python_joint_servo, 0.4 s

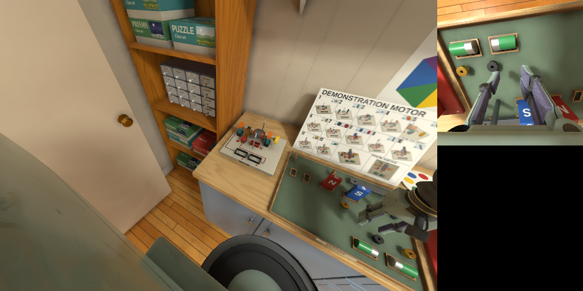R joints 94 99 -87 109 100 -90 23, 591 -296 70, 0 0 -100, 14 99 0, 40. Torso joints 609. Base. Camera 225 42 559, 59 36 -72, 52 -85 0
arm.servo_j([1.646, 1.736, -1.511, 1.903, 1.748, -1.573, 0.398])
arm.gripper.move(0.040)
torso.move(0.609)
base.move(0.000, 0.000, 0.000)

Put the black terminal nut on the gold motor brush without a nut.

arm.servo_j([1.691, 1.733, -1.547, 1.852, 1.730, -1.551, 0.470])
